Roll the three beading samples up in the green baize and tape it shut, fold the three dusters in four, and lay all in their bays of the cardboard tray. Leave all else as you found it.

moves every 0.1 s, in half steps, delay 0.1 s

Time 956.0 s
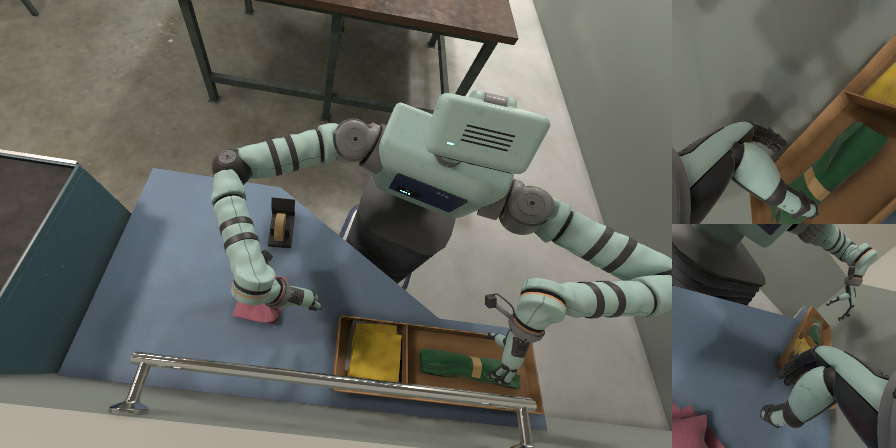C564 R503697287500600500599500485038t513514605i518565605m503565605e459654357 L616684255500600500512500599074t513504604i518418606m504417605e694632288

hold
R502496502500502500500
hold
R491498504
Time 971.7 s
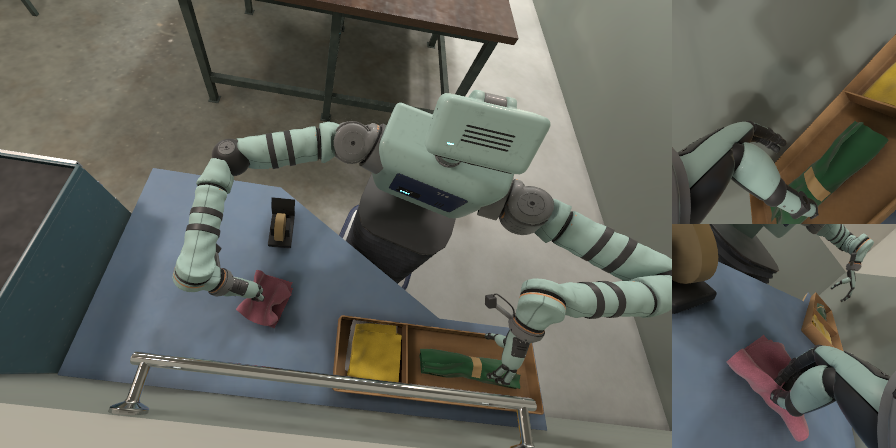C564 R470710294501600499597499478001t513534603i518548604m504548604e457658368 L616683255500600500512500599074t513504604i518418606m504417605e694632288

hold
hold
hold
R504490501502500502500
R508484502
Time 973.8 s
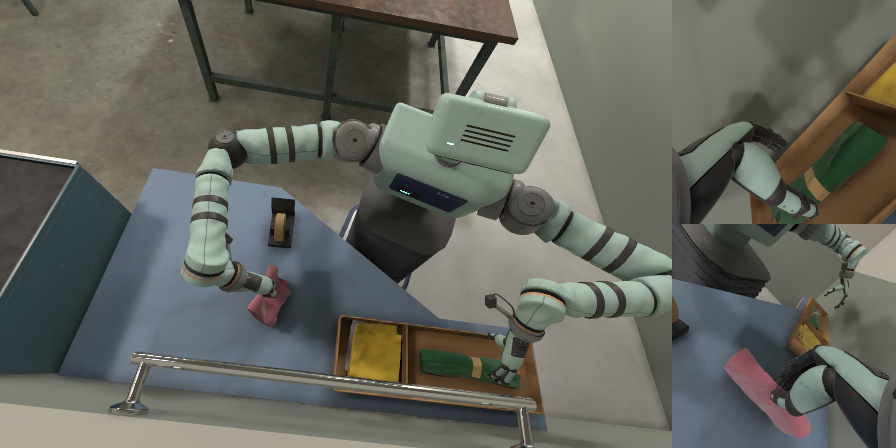C564 R479692293496600501597504478001t513534603i518548604m504548604e456650367 L616684255500600500512500599074t513504604i518418606m504417605e694632288

hold
hold
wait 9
R508484502500502500500
R512470501500506500500
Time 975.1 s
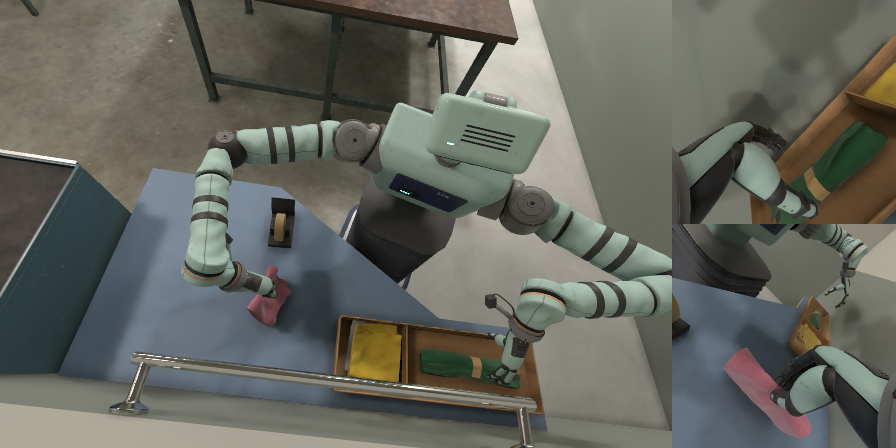C564 R479692293495600501597505478001t513534603i518548604m504548604e456650367 L616684255500600500512500599074t513504604i518418606m504417605e694632288

R516462502500508500500
R520456502500510500500
R520456502498512500500
R520464502498512498500
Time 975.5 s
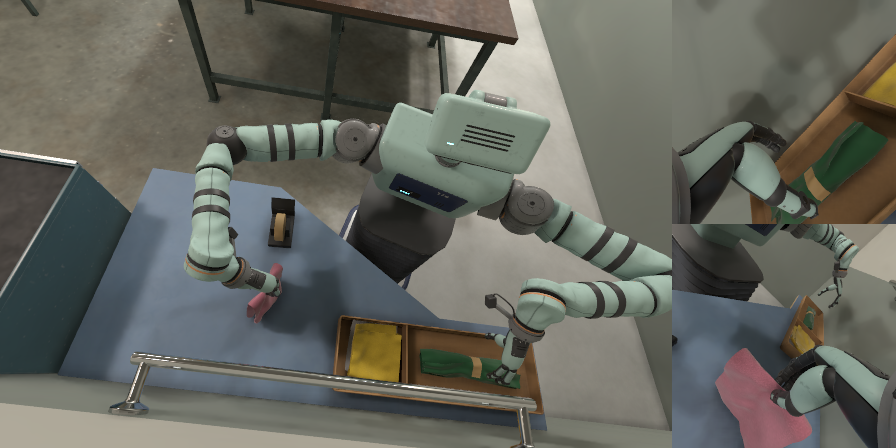C564 R482684293495600502596505472001t513534603i518548604m504548604e456646368 L616684255500600500512500599074t513504604i518418606m504417605e694632288

R518470500500516498500
R518474500498522498500
R518476502498524498500
R516478503498524498500
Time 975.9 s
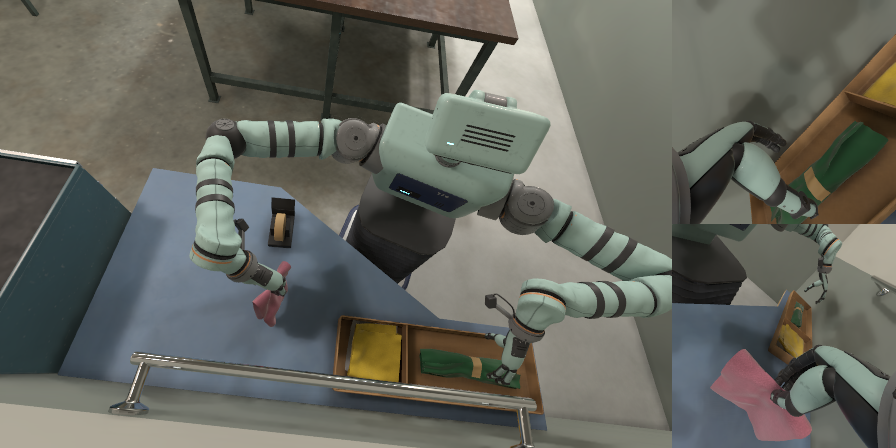C564 R486678292496600501591504460001t512534603i518548604m504548604e456643370 L616684255500600500512500599074t513504604i518418606m504417605e694632288

R516480503498524498500
R516482502498524498500
R516484502498524498500
R516488502497524497500
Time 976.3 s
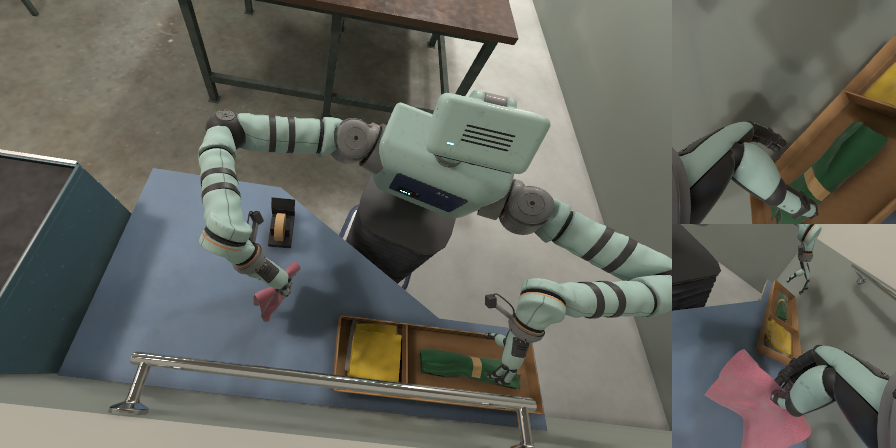C564 R490674293498600501582502443001t512534603i518548604m504548604e456640374 L616683255500600500512500599074t513504604i518418606m504417605e694632288

R516490502497524495500
R516492502498524498500
R516496500500524500500
R516496500500524500500
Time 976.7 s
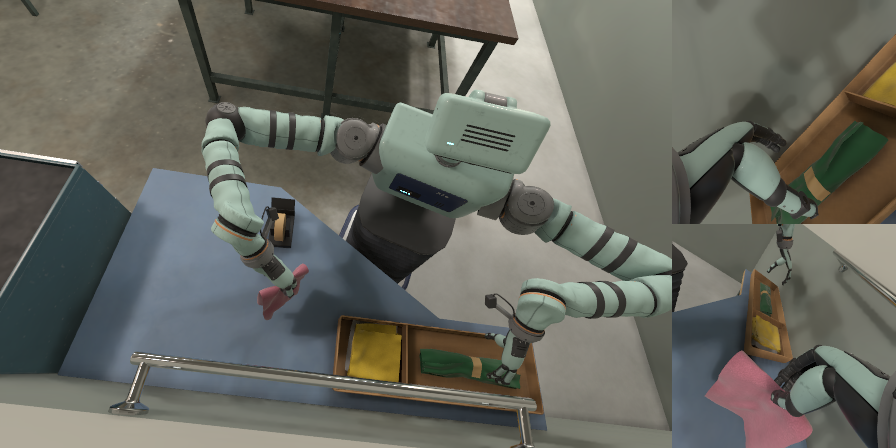C564 R493672292500600500570500429001t512534603i518548604m504548604e456638377 L616683255500600500512500599074t513504604i518418606m504417605e694632288

R516496500498524500500
R516496500498524500500
R516496502500522498500
R516496502500522500500
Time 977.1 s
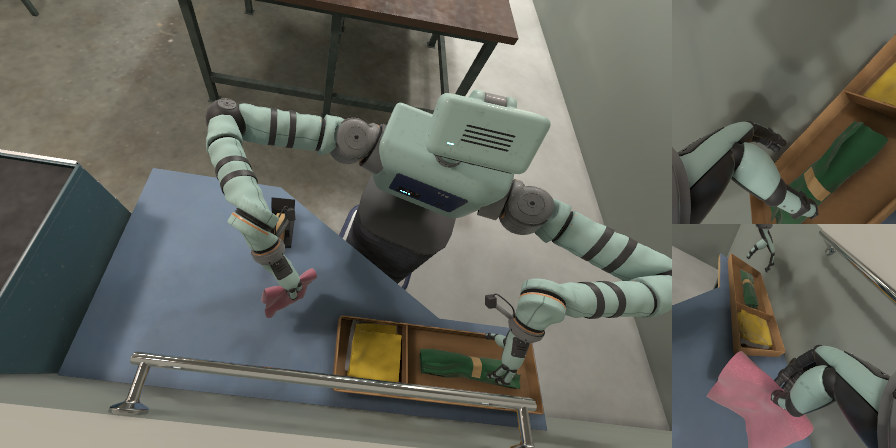C564 R497672292500600499555500417001t512534603i518548604m504548604e457637378 L616684255500600500512500599074t513504604i518418606m504417605e694632288

R516496500500524500500
R516496500500524500500t503511496e501492494
R516496500500524500500e502492490
R516496502500524500500e502492490
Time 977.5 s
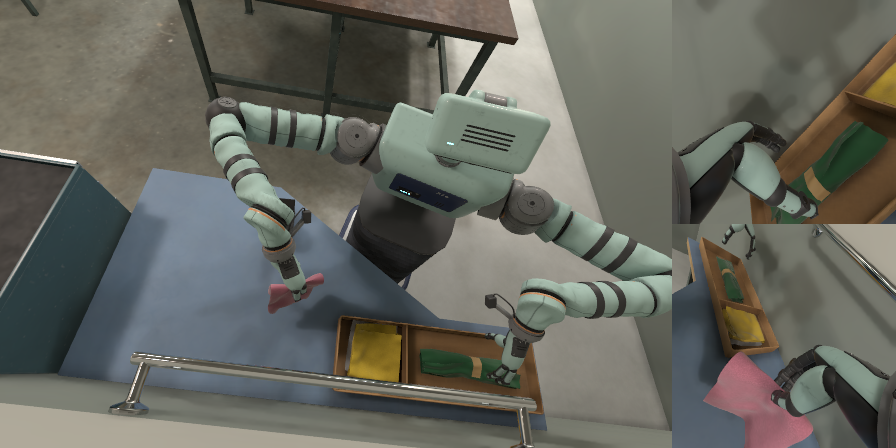C564 R500672291500600500539500408001t512534603i518548604m504548604e457635378 L616684255500600500512500599074t513504604i518418606m504417605e694632288

R516496502500524500500i499493497e501498486
R516496500500524500500m500495498e502498482
R516498500500524500500
R516496502498524500500
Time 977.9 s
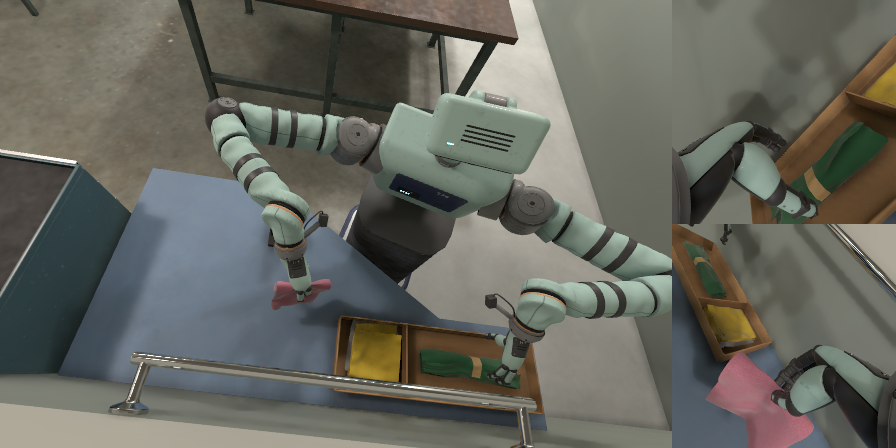C564 R504672291500600500521500402001t511534603i518548604m504548604e457634375 L616683255500600500512500599074t513504604i518418606m504417605e694632288

R516496502498524500500
R514496501500524500500
R512496501500518500500
R508498500500512502500
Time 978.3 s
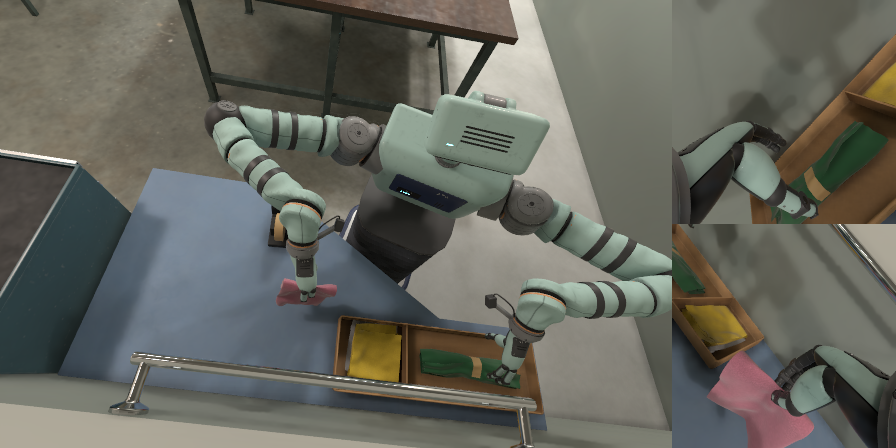C564 R507672291500600499502499400001t511534603i518548604m504548605e458633371 L616683255500600500512500599074t513504604i518418606m504417605e694633288

R504498501
R502496502500502500500
hold
hold
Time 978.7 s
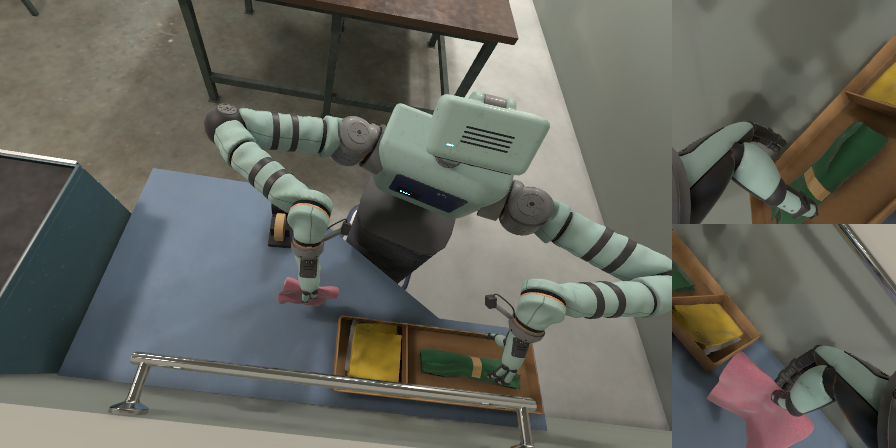C564 R508672290500600499496499400001t511534603i518548604m504548605e458632369 L616684255500600500512500599074t513504604i518418606m504417605e694633288

hold
hold
hold
R499498504
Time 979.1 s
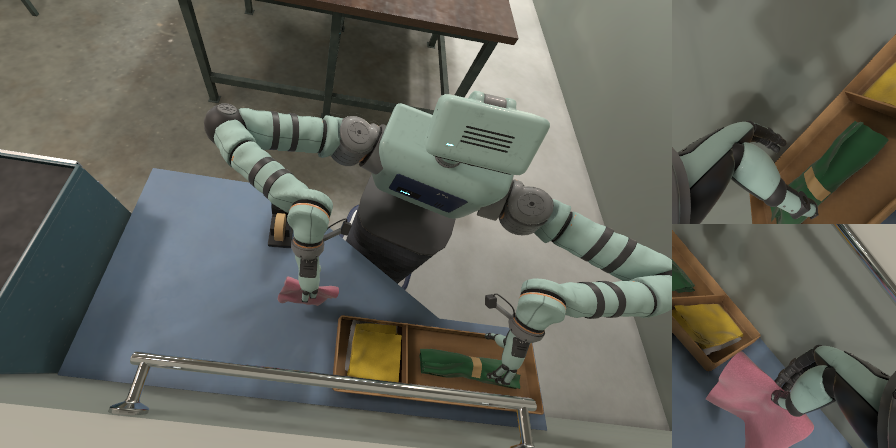C564 R508672290500600499496499400001t511534603i518548604m504548605e458632369 L616684255500600500512500599074t513504604i518418606m504417605e694633288

hold
hold
hold
hold
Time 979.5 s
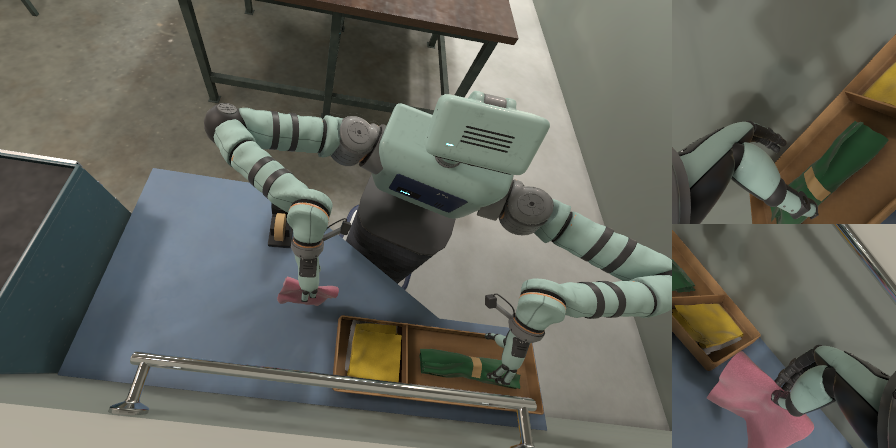C564 R508672291500600499497499400001t511534603i518548604m504548605e458632370 L616684255500600500512500599074t513504604i518418606m504417605e694633288

hold
hold
hold
hold
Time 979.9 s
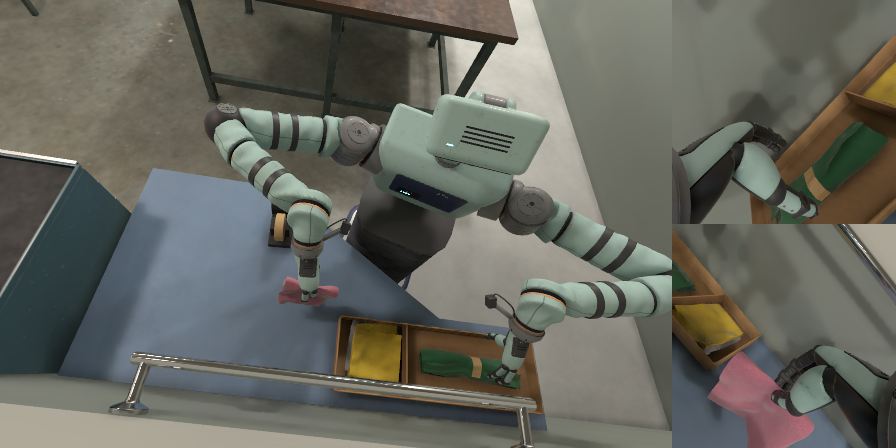C564 R508672291500600499497499400001t511534603i518548604m504548605e458632370 L616684255500600500512500599074t513504604i518418606m504417605e694633288

hold
hold
hold
hold
hold
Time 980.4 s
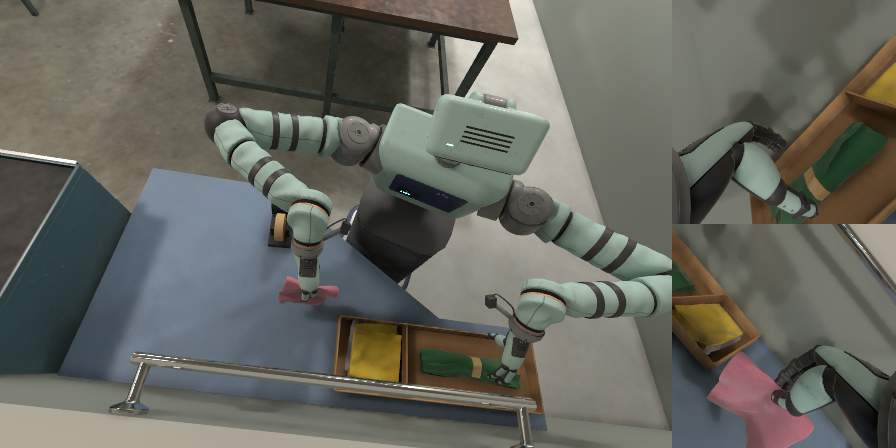C564 R508672291500600499497499400001t511534603i518548604m504548605e458632370 L616684255500600500512500599074t513504604i518418606m504417605e694633288

R503498503
R515498505502502500500
R530496511504502499500
R546496514506502499500
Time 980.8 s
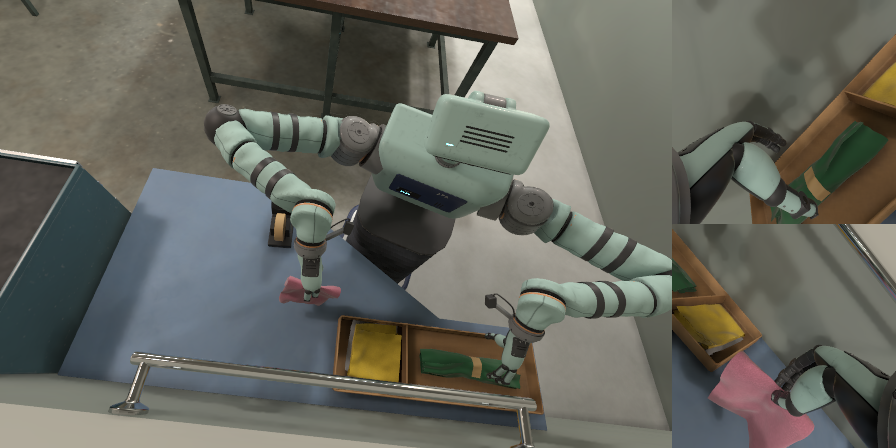C564 R510672291500600501496501400001t511534603i518548604m504548605e459632369 L616684255500600500512500599074t513504604i518418606m504417605e694633288

R556498517506502499500
R560500515506504499500
R559498513506504499500
R559500511508502500500
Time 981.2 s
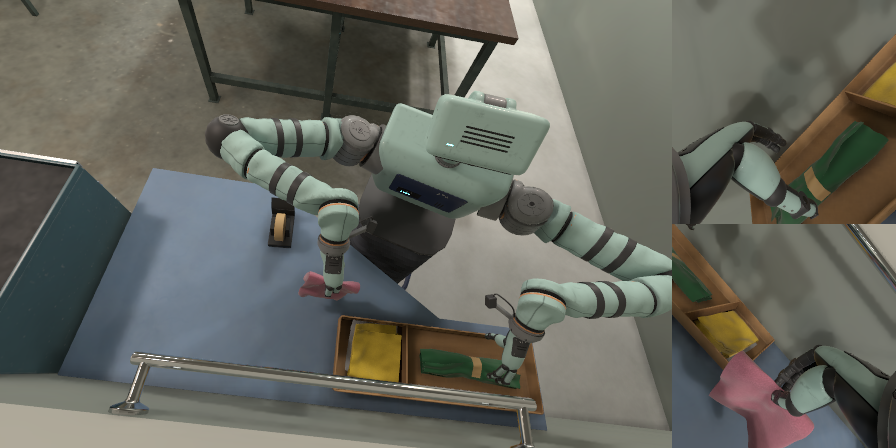C564 R522672294500600505493505400001t511534603i518548604m504548605e461630360 L616684255500600500512500599074t513504604i518418606m504417605e694633288

R559500509506502499500
R558500507506504499500
R559502503506504499500
R563506502506502499500
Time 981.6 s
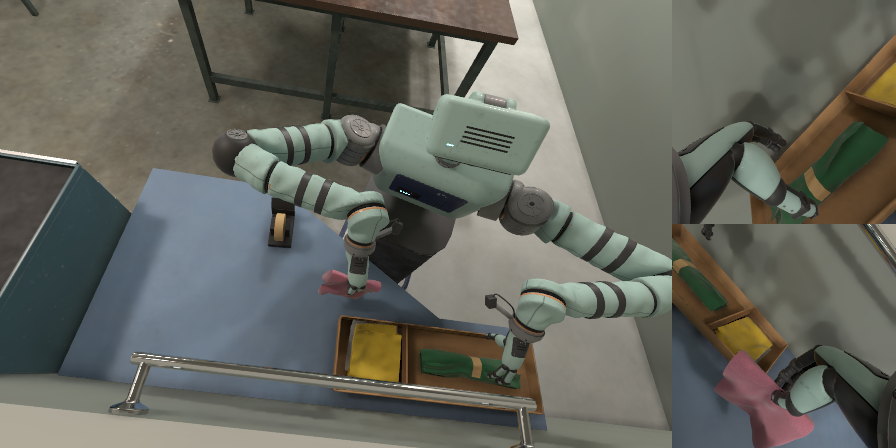C564 R535673296500599511491511401001t511534603i518548604m504548605e468626347 L616684255500600500512500599074t513504604i518418606m504417605e694633288

R565508502506502499500
R560510499504504499500
R551514499505504497500
R537516498
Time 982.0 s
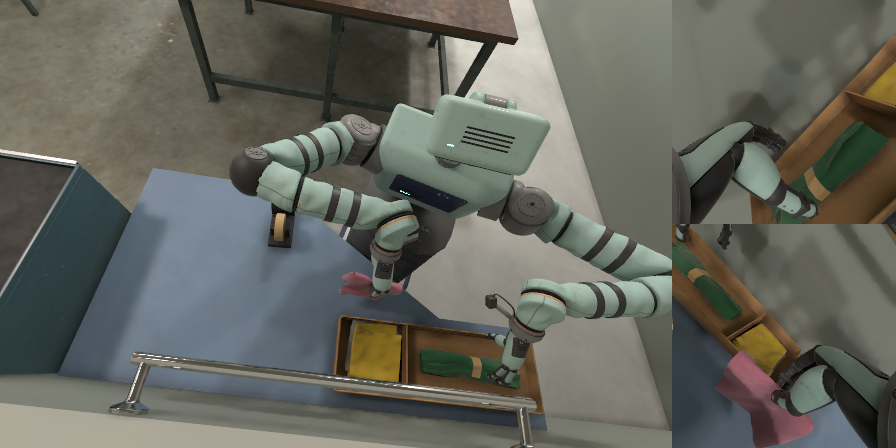C564 R549676295501599515488515402001t511534603i518548604m504548605e478623334 L616684255500600500512500599074t513504604i518418606m504417605e694633288

R524516495502500498500
R514518483
R507522471
R502522464
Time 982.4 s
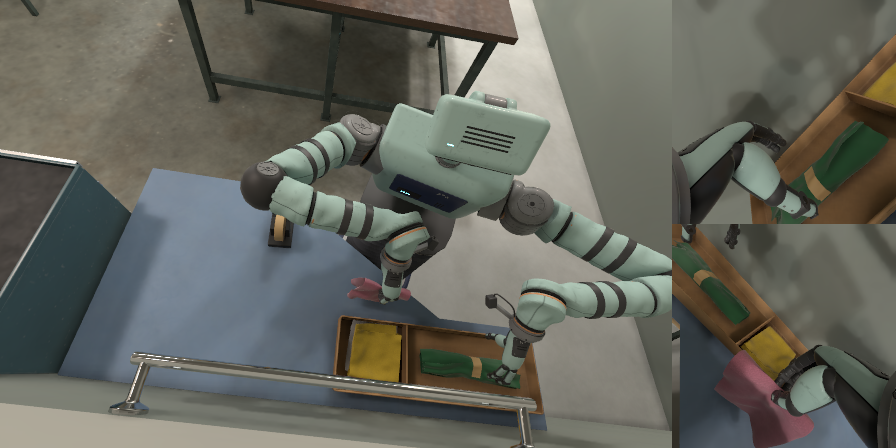C564 R554681292502598518488518402001t511534603i518548604m504548605e484624327 L616684255500600500512500599074t513504604i518418606m504417605e694633288

R498522463
R496520464
R495518466
R495516466
